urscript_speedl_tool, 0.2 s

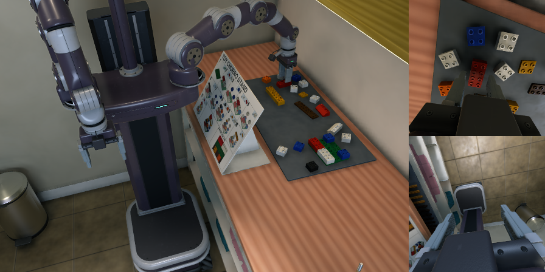R -343 750 767, 0 100 0, -96 0 -27, 94. L 324 920 1435, 1 100 0, 36 0 -93, 43. Base. Camera 975, -4 66 75, 100 6 0

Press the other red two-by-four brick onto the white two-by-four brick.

speedl(in_tool([0.000, 0.000, 0.000, 0.00, 0.00, 0.00]), a=5) # right
rq_move(0) # right
speedl(in_tool([-0.006, 0.010, 0.065, 0.00, 0.00, 0.13]), a=5) # left
rq_move(137) # left
set_base([0.000, 0.000, 0.00])
